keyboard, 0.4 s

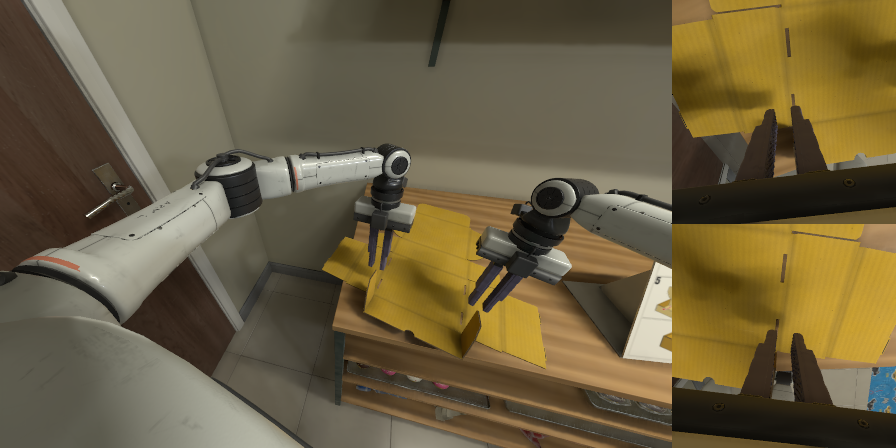R 318 457 265, -15 98 -12, 87 8 -49, 18. L 107 457 376, -1 98 -20, 90 -8 -44, 18. Base. Head 28 41. Camera 1342, 0 66 75, 100 0 0

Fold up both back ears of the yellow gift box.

R> d92 r2 w40 i15 l10 x18 L> a20 r2 w99 i17 l6 x18
